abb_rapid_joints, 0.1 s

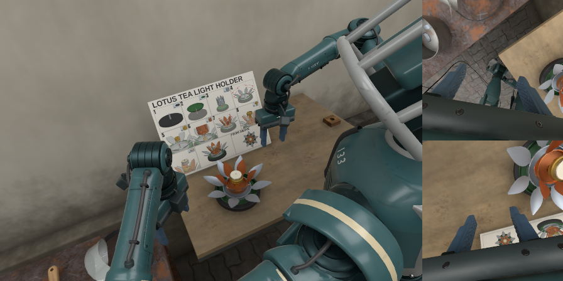R joints 115 29 -105 113 -71 79 102, 380 -73 1017, 1 2 -100, 39 92 2, 56. L joints 94 79 -73 122 102 -108 68, 340 343 1053, -1 1 -100, 39 -92 -1, 84. Torso joints 385. Base. Camera -4 452 1571, 62 -45 -64, -66 -75 -11
T_ROB_R: MoveAbsJ [114.8,29.4,-105.0,113.4,-71.2,78.8,102.3], vmax, fine, tool0;
T_ROB_R: g_MoveTo 56.2;
T_ROB_L: MoveAbsJ [93.8,79.1,-73.4,122.4,101.8,-107.5,67.8], vmax, fine, tool0;
T_ROB_L: g_MoveTo 83.9;
Set_torso [385.1];
Set_base [0.0,0.0,0.0];

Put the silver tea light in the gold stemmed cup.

T_ROB_R: MoveAbsJ [115.4,37.4,-106.1,118.3,-72.3,80.2,99.4], vmax, fine, tool0;
T_ROB_L: MoveAbsJ [93.8,79.1,-73.4,122.4,101.7,-107.5,67.8], vmax, fine, tool0;
Set_base [-0.1,-0.1,0.0];
